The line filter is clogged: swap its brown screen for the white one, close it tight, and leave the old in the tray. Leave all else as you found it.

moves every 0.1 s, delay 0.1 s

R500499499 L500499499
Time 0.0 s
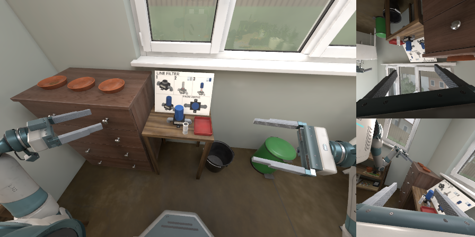C545 R562584306409517537531470590128e627636225 L415586334570522568429509570128e386646253

L505500503500500503500
L514502509499501507500
L526505519498502513500
L538508527497504519500
L546509533497506524500
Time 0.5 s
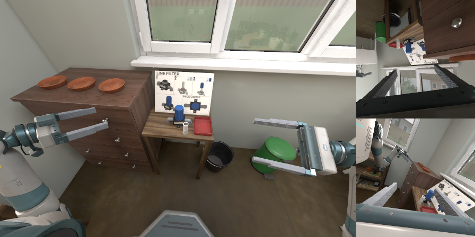C545 R562584306409517537531470590128e628636226 L420587338568529567429504571128e384645256

L550510536497508527500e478462560
L551510537497509529500e483457569
L552510537497510529500e493454576
L552510537497511529500e504452579
L551509537496513528500e516452580
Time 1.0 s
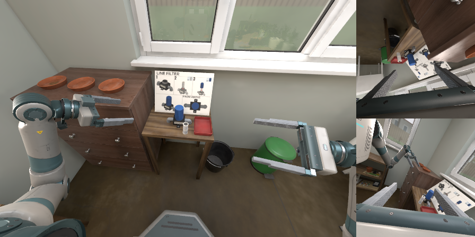C545 R562584306409517537531470590128e628636225 L441592353559557557441483579128e376630280

L551509536496514527500e518447575
L550509536495515526500e515440569
L550511535494515525496e513433563
L549512535493516525500e517429560
L548514535493517524496e525428556
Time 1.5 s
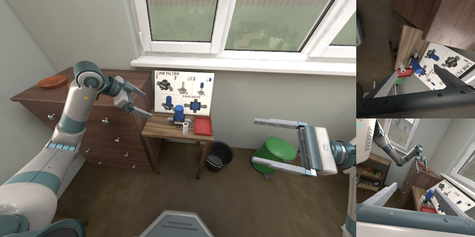C545 R562584306409517537531470590128e627636225 L462596368543580541467471590124e382608310

L548515536492518523500e534428553
L549516536491519522494e543429549
L548517535490519522500e554434545
L548517535490520521493e567444540
L547518534489520519500e575451534
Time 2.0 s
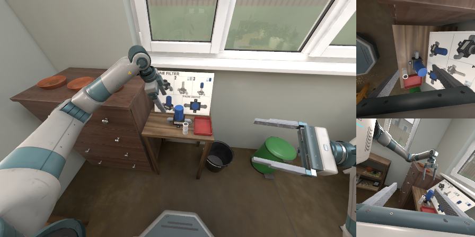C545 R562584306409517537531470590128e627636225 L482603382522595521501478598107e396579331

L544517532489521517495e579458527
L539516528490521515500e577466519
L531512522492519512500
L523509516495515508500
L514505510497511505500
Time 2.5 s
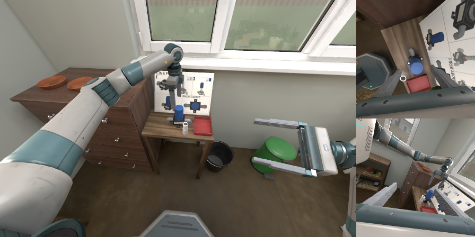C545 R562584306409517537531470590128e627636225 L498611394503600502531497595102e426562342

L508502505
L503501502499503501497
L501500500500501500497
L500499500
hold
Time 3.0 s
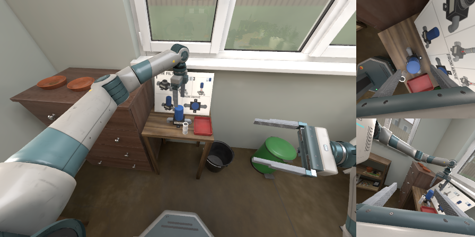C545 R562584306409517537531470590128e627636225 L501612396500600500538500592099e436560343

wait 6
L498498498
hold
hold
hold
hold
L499507498500508500496
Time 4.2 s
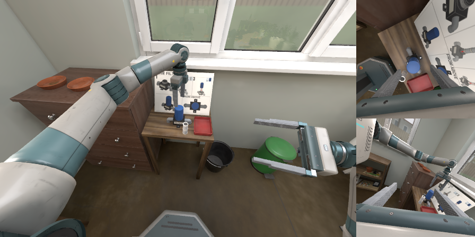C545 R562584306409517537531470590128e627636225 L501611396500600500538500592099e436560343

L499514497500515500491
L498522496500522500500
L498524496500524500495
L498526496500526500500
L498525496500526500495
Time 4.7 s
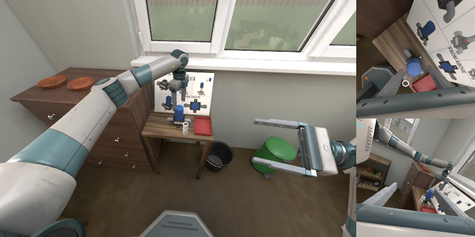C545 R562584306409517537531470590128e627636225 L500618395500600500559500581085e435563342

L499525496500526500500
L499526496500526500495
L499526496500525500500
L498525496500525500497
L498522496500523500500
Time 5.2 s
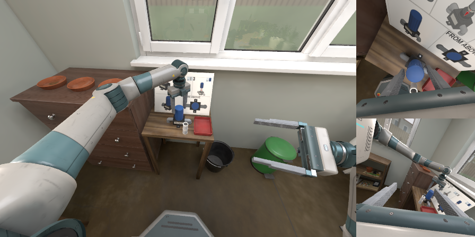C545 R562584306409517537531470590128e627636225 L500629394500600500584500554072e434568342

L498519497500519500500
L499512498500513500500
hold
hold
hold
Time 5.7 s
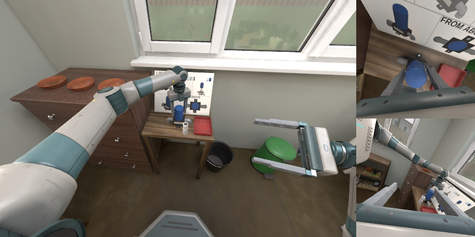C545 R562584306409517537531470590128e627636225 L500636393499600500594501535072e433571341

hold
L499499499501492499460
L500499499501481499460
L500499499501462499460
L499499498500446499490e503510499
L499499498500434499490
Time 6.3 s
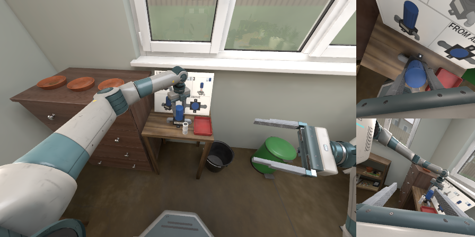C545 R562584306409517537531470590128e627636225 L500636393500600500583500557056e433572341

L499499498500429499490
L499499498500428499500
L499499499500428500500
L499499499500428500500
L499499498500428500500
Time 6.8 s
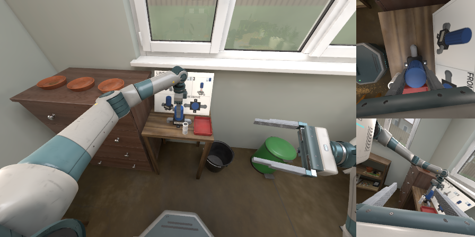C545 R562584306409517537531470590128e627636225 L500636393500600500498500600056e433575340

L499499498500428500500
L499499498500428500500e505512497
L499499498500428500500
L499499498500428500500
L499499498500428500500
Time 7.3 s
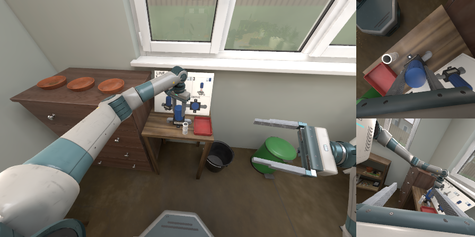C545 R562584306409517537531470590128e627636224 L500636393500600500414500551056e435579340

L499499498500428500500
L499499498500428500500e508513497
L499499498500428500500
L499499498500428500500
L499499498500428500500
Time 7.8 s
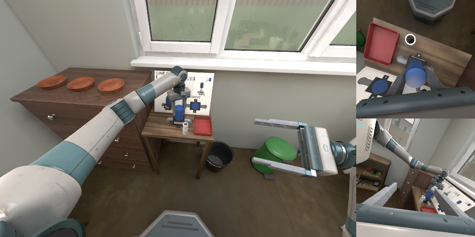C545 R562584306409517537531470590128e627636224 L500635393500600500411500454056e437584338

L499499498500429500500
L499499498500430500500
L499499498500439500500e505504499
L499499498500450500500e499494502
L499499498500468500500
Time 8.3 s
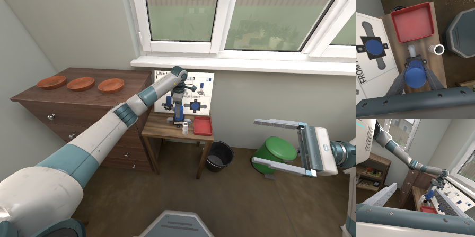C545 R562584306409517537531470590128e627636225 L500635393500600500487500401056e439588337

hold
hold
hold
hold
hold
L499499498500509500511
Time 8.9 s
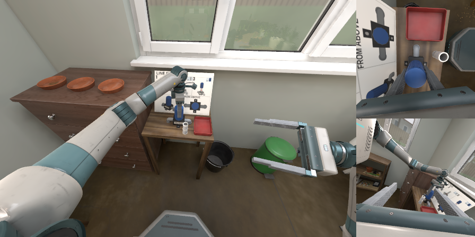C545 R562584306409517537531470590128e627636225 L500635393500600500508500400056e438586338

L499499498500519500500
L499499499500538500500
L499499500500554500500
L499499500500565500500
L499498499500570500500
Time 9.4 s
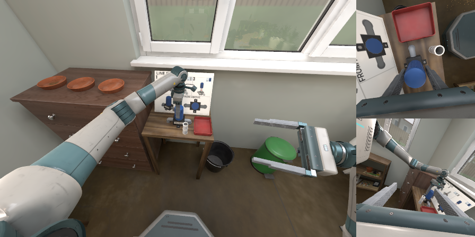C545 R562584306409517537531470590128e627636225 L500635393500600500474500403067e437585338

L499498499500571500500
L499499499500571499500
L499499499500571499500
L499499499500572499500
L499499499500572500500
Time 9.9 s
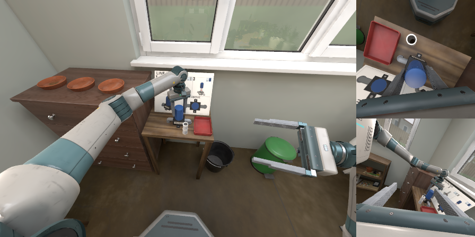C545 R562584306409517537531470590128e627636225 L500635393500600500405500469067e435579340

L499498499501572500500
L499499499500572500500
L499499499500572500500
L499498499500572500500
L499499499500571500500
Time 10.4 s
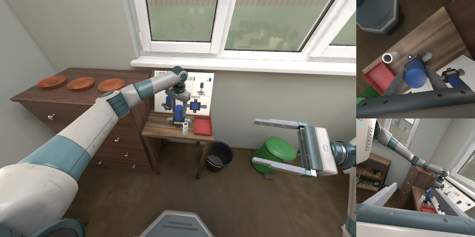C545 R562584306409517537531470590128e627636225 L500635393500600500424500565067e433575341

L499499499500571499500e500497501
L499499499500571500500
L499499499500572500500
L499499499500572500500
L499499499500572500500
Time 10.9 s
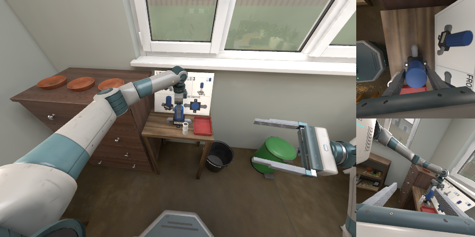C545 R562584306409517537531470590128e627636225 L500635393500600500514500599067e432572341

L499499499500572500500
L499499499500572500500
L499498499500572500500
L499498500500572500500
L499499499500570500500
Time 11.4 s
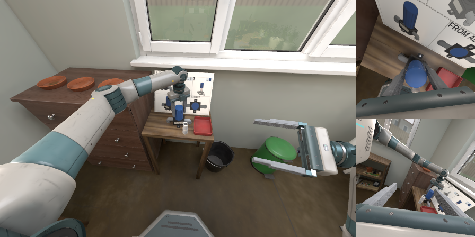C545 R562584306409517537531470590128e627636225 L500635393500600500592500540067e432569342

L499499499500561500500
L499499499500549500500
L499499499500531500500
L500499499500515500460
L500499499500498500460
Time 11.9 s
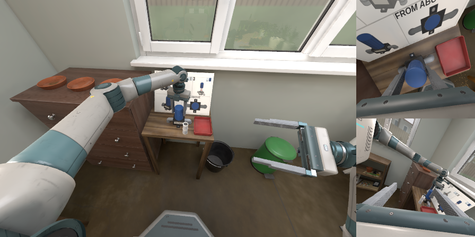C545 R562584306409517537531470590128e627636225 L500635393500600500592500462067e432567342

L499499499500483500460
L499498499500463500490
L499498499500446500490e502507499
L499498499500434500490
L499498499500429500500
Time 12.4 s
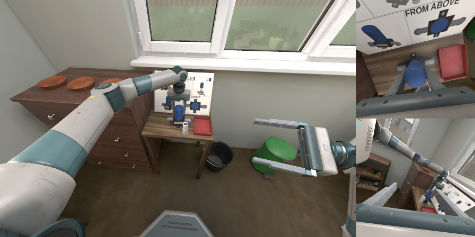C545 R562584306409517537531470590128e627636225 L500635393500600500599500489056e432568342

L498498499500428500500
L498498499500427500500
L498498499500427500500
L498498499500427500500
L498498499500427500500
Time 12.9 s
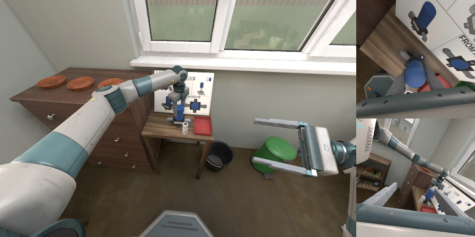C545 R562584306409517537531470590128e627636225 L500635393500600500562500578056e432570341

L498498499500427500500
L498498499500427500500e504510498
L498498498500427500500
L497498498500427500500
L498498498500427500500
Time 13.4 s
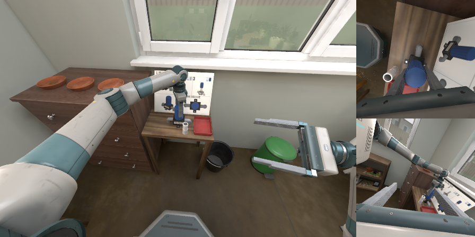C545 R562584306409517537531470590128e627636225 L500635393500600500465500594056e433573341

L498498498500427500500
L498498497500427500500
L498498497500427499500
L498498497500427499500
L498498497500428499500e504514497
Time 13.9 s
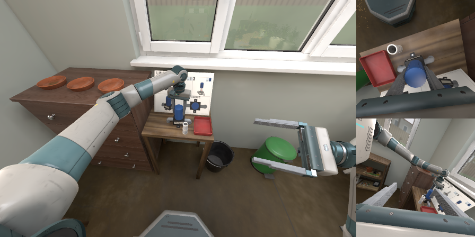C545 R562584306409517537531470590128e627636224 L500635393500600500402500518056e434576340

L499498497500428499500
L499498497500427499500
L499498497500427499500
L499498497500427499500
L499498498500429500500
